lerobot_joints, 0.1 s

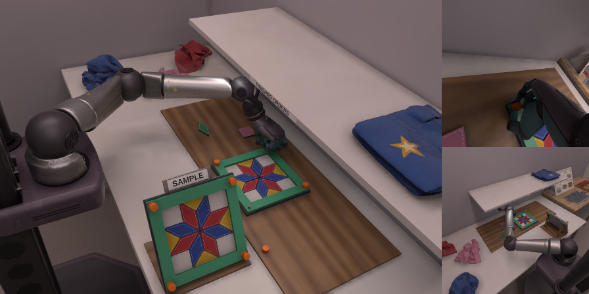R joints -44 98 -96 76 87 59 22, 695 -19 26, 0 0 -100, 65 -76 0, 10, tips 17 29 106, 17 65 107, 6 44 67, -10 41 58, -22 40 53. Torso joints 645. Base. Camera 52 -810 851, 39 67 -64, 89 -45 7
{"j1.pos": -43.6, "j2.pos": 98.3, "j3.pos": -96.2, "j4.pos": 75.8, "j5.pos": 86.8, "j6.pos": 59.1, "j7.pos": 21.6, "grip.pos": 11, "thumb_x.pos": 17.1, "thumb_y.pos": 29.0, "thumb_z.pos": 105.8, "index_x.pos": 17.5, "index_y.pos": 65.4, "index_z.pos": 107.4, "middle_x.pos": 6.5, "middle_y.pos": 43.6, "middle_z.pos": 66.6, "ring_x.pos": -9.7, "ring_y.pos": 41.4, "ring_z.pos": 58.4, "little_x.pos": -21.9, "little_y.pos": 40.3, "little_z.pos": 53.0, "t1.pos": 645.0, "forward.pos": 0.0, "left.pos": 0.0, "turn_left.pos": 0.0}

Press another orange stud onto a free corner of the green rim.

{"j1.pos": -43.7, "j2.pos": 98.2, "j3.pos": -96.3, "j4.pos": 75.8, "j5.pos": 86.8, "j6.pos": 59.1, "j7.pos": 21.5, "grip.pos": 11, "thumb_x.pos": 17.1, "thumb_y.pos": 28.5, "thumb_z.pos": 106.9, "index_x.pos": 17.0, "index_y.pos": 65.5, "index_z.pos": 107.3, "middle_x.pos": 6.5, "middle_y.pos": 43.1, "middle_z.pos": 72.5, "ring_x.pos": -9.7, "ring_y.pos": 40.8, "ring_z.pos": 63.5, "little_x.pos": -21.3, "little_y.pos": 39.8, "little_z.pos": 55.6, "t1.pos": 645.0, "forward.pos": 0.0, "left.pos": 0.0, "turn_left.pos": 0.0}
